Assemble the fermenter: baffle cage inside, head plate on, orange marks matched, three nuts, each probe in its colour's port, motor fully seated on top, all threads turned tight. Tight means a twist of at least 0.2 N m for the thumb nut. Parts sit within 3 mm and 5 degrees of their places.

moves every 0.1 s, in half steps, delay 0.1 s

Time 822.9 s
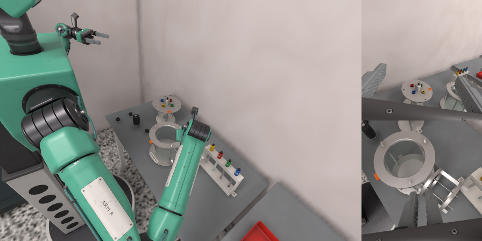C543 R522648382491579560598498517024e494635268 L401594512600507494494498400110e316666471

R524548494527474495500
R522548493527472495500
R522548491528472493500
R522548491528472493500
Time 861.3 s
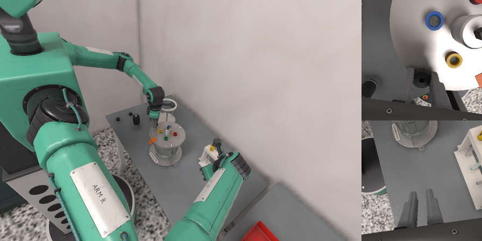C543 R543659349476586545588500548014e497594254 L485680431500600500476500403024e427619503

L497500503502620501500
L497500503502618501500
L497500503502616501500
L497500503502618501500
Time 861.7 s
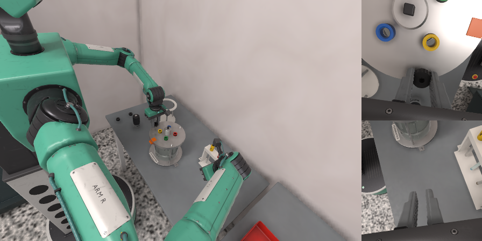C543 R543659349476586545588500548014e497594254 L485680431500600500417500444024e429614504

L497500503502618501500
L497500503502618501500
L497500503502616501500
L497500503502616501500
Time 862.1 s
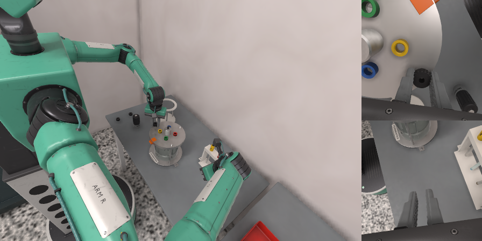C543 R543659349476586545588500548014e497594254 L485680431500600500406500534024e431607504

L497500503502616501500
L497500503502618501500
L494500504502618501500
L494500504502616501500
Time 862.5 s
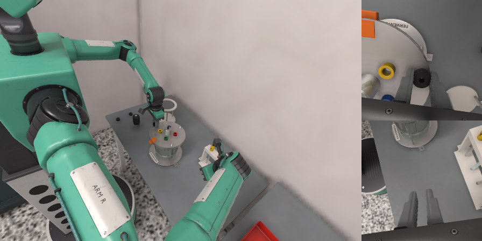C543 R543659349476586545588500548014e497594254 L485680431500600500462500592024e433603504

L494500504502616501500
L494500504502612501500
L494500504502578501500
L494500504502542501512
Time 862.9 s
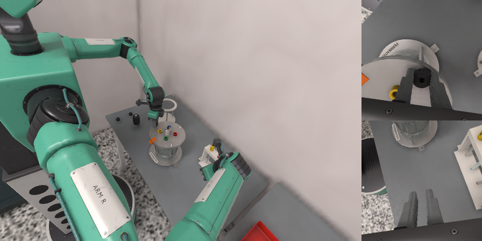C543 R544659349476586545588500548014e497594254 L485680431500600500531500595024e434599504

L494500504502516501500
hold
hold
L498500499500492500500
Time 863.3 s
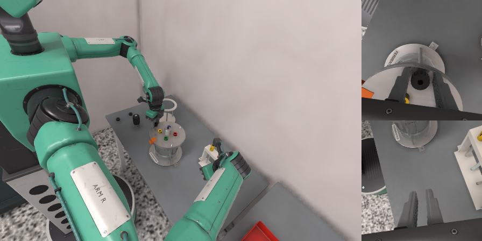C543 R543659349476586545588500548014e497594254 L485680432500600501549499587036e434598504

L498500499500454500500
L497498501501412498500
L497498501501390498500
L497498501499382497500
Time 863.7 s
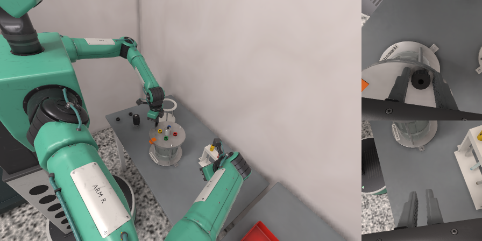C543 R544659349476586545588500548014e497594254 L485680432500600501510499600036e433601504

L498498499499382497500
L498498499500382500500
L498498499500384500500
L497498501501384498500
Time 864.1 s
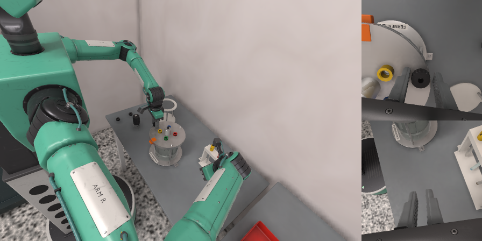C543 R543659349476586545588500548014e497594254 L485680431500600501432499574036e432606504

L497498501501382498500
L497498501499382497500e494520500
L497500501499384497500
L498498499501384498500
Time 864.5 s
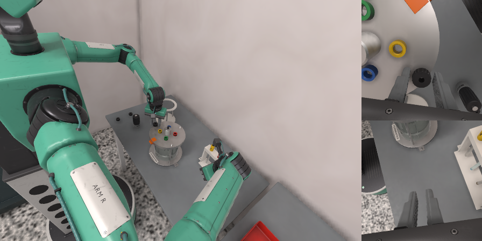C543 R543659349476586545588500548014e497594254 L485680431500600501400500510036e431610504

L496498499500384500500
L498498499499384497500
L497500501501384498500
L498498499501384498500
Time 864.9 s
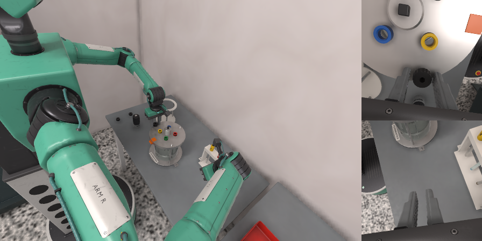C543 R544659349476586545588500548014e497594254 L485680431500600500426500433036e429615504

L496498499500382500500
L498498499499384497500
L497498501501382498500
L497498501500382500500
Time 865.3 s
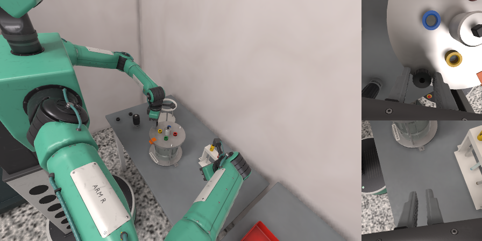C543 R544659349476586545588500548014e497594254 L485680431500600500511500401036e426624502

L498498499500384500500
L498498499501382498500
L498498499501382498500
L497498501499384497500
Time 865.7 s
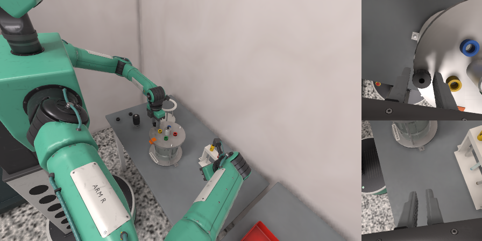C543 R544659349476586545588500548014e497594254 L485680431500600500574501433036e424630500

L497498501498384499500
L497498501500390500484e491532484
L498500499500422500500
L498500499501458498500
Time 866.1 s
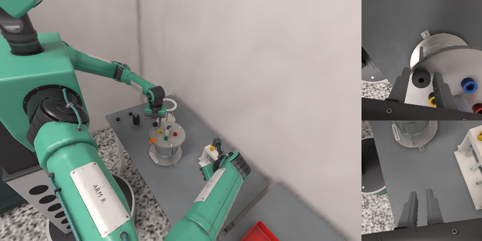C543 R543659349476586545588500548014e497594254 L485680431500600500600500508032e421638497

L500500500501484498491
hold
L500500500500500500500
hold
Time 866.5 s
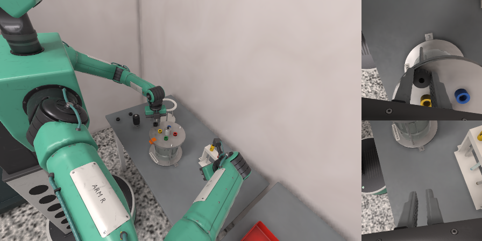C543 R543659349476586545588500548014e497594254 L485680432500600501596500528025e421639496

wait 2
L500500500500548500500
L498500499500594500500
L498500499500616500500
L498500499500620500500
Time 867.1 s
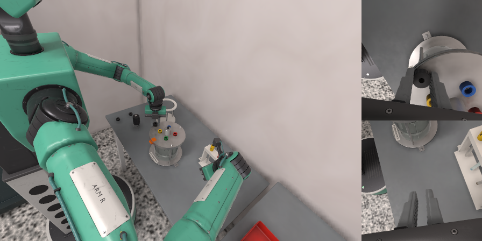C543 R543659349476586545588500548014e497594254 L485680432500600500599500487025e423634499

L498500499499618502500
L497500501501620503500
L496500501502616501500
L496500501500618500500
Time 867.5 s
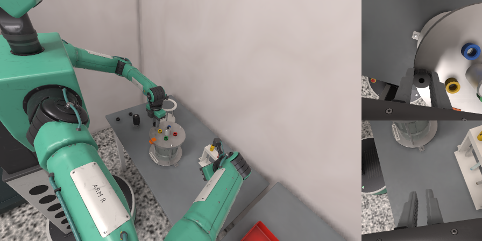C543 R543659349476586545588500548014e497594254 L485680431500600500565500424025e425628501

L496500501500616500500
L495500502502616501500
L495500502502618501500
L495502502501618503500
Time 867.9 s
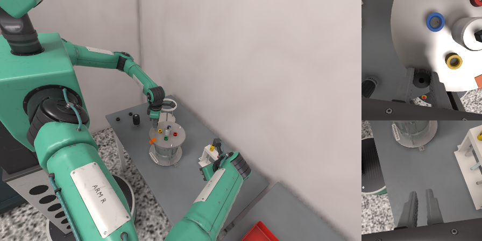C543 R544659349476586545588500548014e497594254 L485680431500600500476500403025e428619503

L495502502501618503500
L494502504502616501500
L494502504500614500500
L496502505499616502500
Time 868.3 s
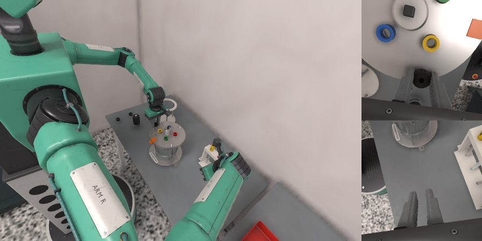C543 R543659349476586545588500548014e497594254 L485680431500600501417500444025e429614504

L497502503501618503504
L496502505501616503500
L496502505501614503500
L496502505501616503500
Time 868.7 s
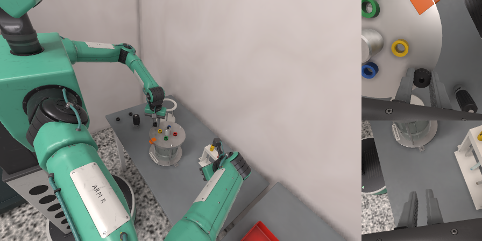C543 R543659349476586545588500548014e497594254 L485680431500600500403500523025e431608504

L496502505502616501500
L496502505502618501500
L496502505501616503500
L496502505502616501500
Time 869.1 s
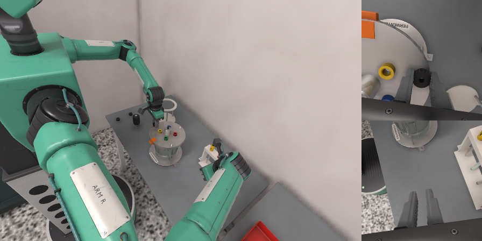C543 R543659349476586545588500548014e497594254 L485680431500600500453500588025e432603504

L496502505502616501500
L496502505502610501500
L496502505502578501500
L496502505502542501512
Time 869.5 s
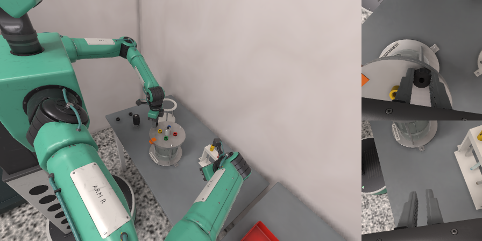C543 R543659349476586545588500548014e497594254 L485680431501600500532500595025e434599504

hold
L497500501502504501500
L498496499
L498496499500492500500
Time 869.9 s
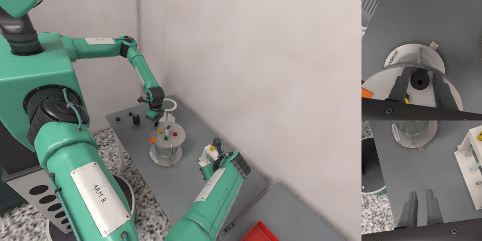C543 R543659349476586545588500548014e497594254 L485680432500600501549500587037e434598503

L498498499501454498500
L497498501501412498500
L496498501501388498500
L497498501501382498500
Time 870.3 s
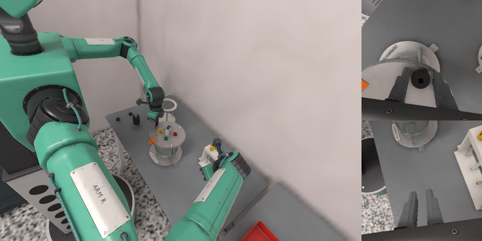C543 R543659349476586545588500548014e497594254 L485680431500600501520499598037e434600504

L498498499501382498500
L498500499499382497500
L498500499499384497500
L496498501500384500500
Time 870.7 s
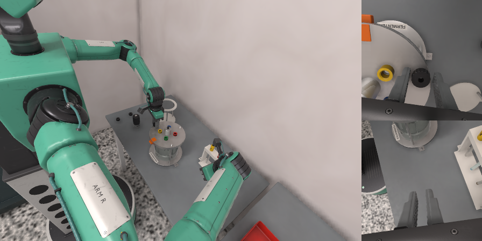C543 R544659349476586545588500548014e497594254 L485680431500600501432499574037e432606504

L497498501500384500500
L497498501501384498500e494520500
L497498501501384498500
L498498499501384498500
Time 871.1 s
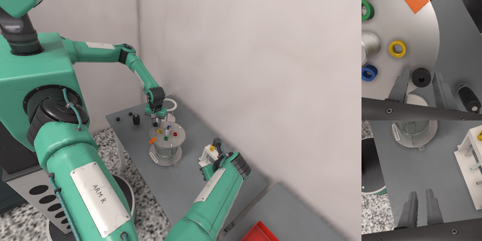C543 R543659349476586545588500548014e497594254 L485680431499600501400499509037e431610504

L498500499501384498500
L498498499501386498500
L496498501501384498500
L497498501499384497500
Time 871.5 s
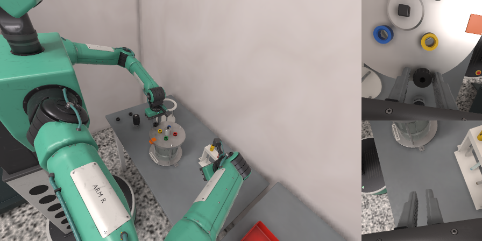C543 R543659349476586545588500548014e497594254 L485680431499600501426500433037e429615503

L497500501499382497500
L498498499501382498500
L498498499501384498500
L498498499500382500500
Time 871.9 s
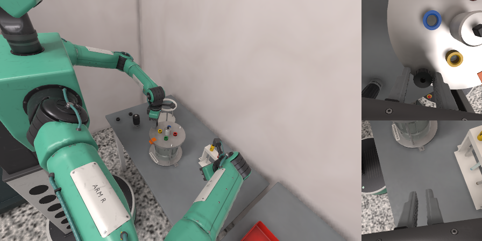C543 R543659349476586545588500548014e497594254 L485680431500600500510500400037e426624502

L498498499500382500500e493530491
L498498499501384498500
L498498499501382498500
L497498501500384500500
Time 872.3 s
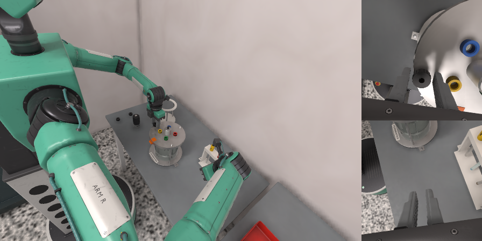C543 R543659349476586545588500548014e497594254 L485680431500600500575500433037e425629501

L497498501500384500500
L497498501501392498483
L497498501501424498500
L497498501500458500500
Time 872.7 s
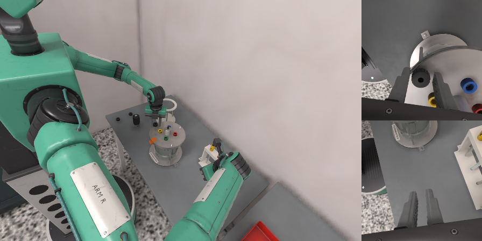C543 R543659349476586545588500548014e497594254 L485680431500600500600500508030e422637497

hold
L500498500501496498500
hold
L500498500500500500490
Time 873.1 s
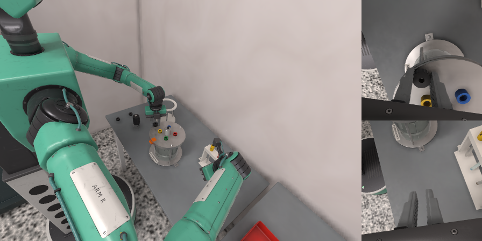C543 R543659349476586545588500548014e497594254 L485680432500600501596500527026e421639496

hold
hold
L498500499498548499500
L498500499498594499500
L498500499500616500500
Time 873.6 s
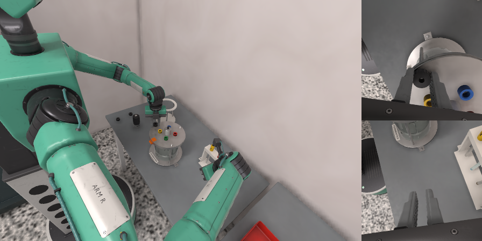C543 R543659349476586545588500548014e497594254 L485680432500600500600500507026e422638497

L498500499499616502500
L498500499499618502500
L496500501499616502500
L496500501502616501500
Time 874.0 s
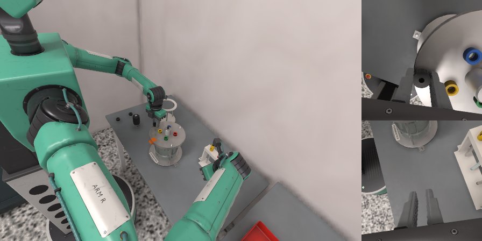C543 R543659349476586545588500548014e497594254 L485680431500600500572500430026e424629500

L496500501501616503500
L495500502501616503500
L495500502501618503500
L495500502501616503500
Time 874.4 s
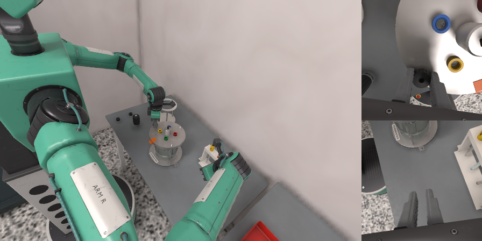C543 R544659349476586545588500548014e497594254 L485680431499600500497500400025e427622502

L495502502501618503500
L494502504499616502500
L494502504499616502500
L494502504501616503500
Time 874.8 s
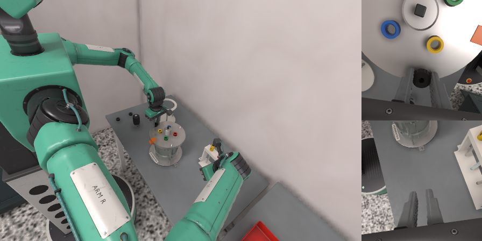C543 R543659349476586545588500548014e497594254 L485680431499600501424500435025e429615503

L496502505501618503500
L496502505501616503500
L496502505501616503500
L495502507501618503500
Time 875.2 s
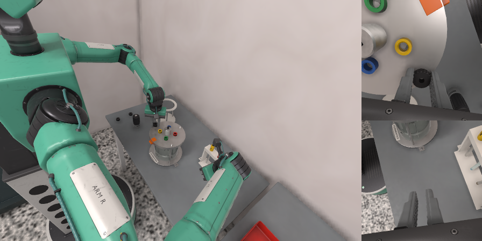C543 R543659349476586545588500548014e497594254 L485680431500600501403500523025e431608504

L495502507501618503500
L496502505501616503500
L498502506503616503500
L498502506503616503500
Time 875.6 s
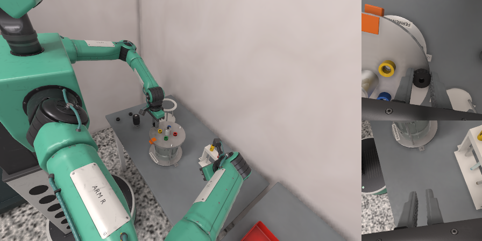C543 R543659349476586545588500548014e497594254 L485680431501600501443500582025e432605504

L498502506503618503500
L498502506502616501500
L498502506502610501500
L498502506502576501500
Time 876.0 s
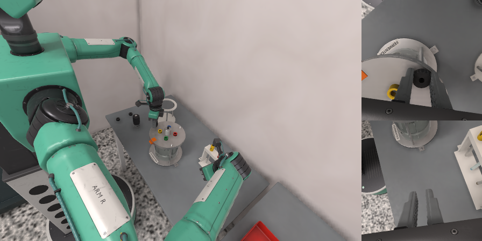C543 R543659349476586545588500548014e497594254 L485680431500600500532500595025e434599504

L497502503502540501511
L497502503502516501500
hold
hold
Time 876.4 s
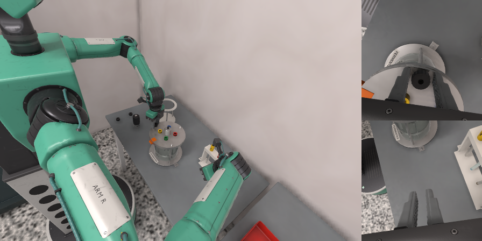C543 R544659349476586545588500548014e497594254 L485680432500600501549499587036e434598503

L498498499501492498500
L498498499501454498500
L497498501501410498500
L497498501501388498500
